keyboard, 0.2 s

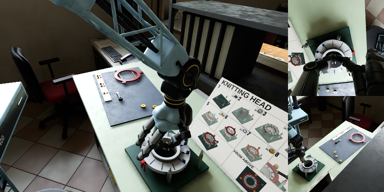R 84 476 404, -1 100 0, -98 -1 -19, 0, tips 0 -11 175, 30 103 174, 0 9 177, -30 97 176. Base. Camera 632, 0 57 82, 100 0 0

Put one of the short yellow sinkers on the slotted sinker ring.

> d14 f27 s22 q4
